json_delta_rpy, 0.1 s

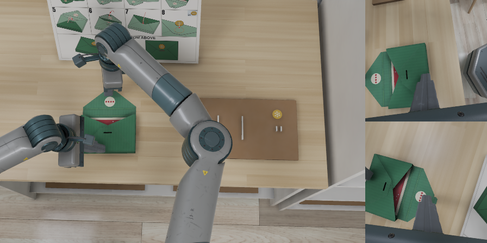R 724 -302 40, -8 22 -97, 97 -20 -12, 0. L 572 -227 36, -5 -35 -94, -95 32 -7, 0. Base. Camera 219 -338 1335, 26 -10 -96, -35 -94 0

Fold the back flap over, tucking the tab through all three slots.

{"right": {"position": {"x": 7.4, "y": -1.4, "z": -5.2}, "rotation": {"roll": 1.4, "pitch": -3.3, "yaw": 1.0}}}
